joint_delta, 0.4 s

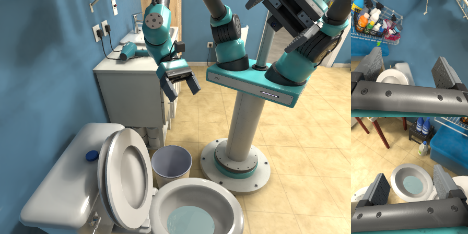R joints -10 40 97 56 34 62, 635 -24 572, 25 77 -59, 97 -23 11, 82. L joints -18 16 114 34 -33 172, 652 189 799, 98 -7 -18, 6 -80 60, 94. Camera 1040 284 868, -60 -52 -61, -64 77 -2

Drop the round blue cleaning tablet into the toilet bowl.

R560531443403465648500
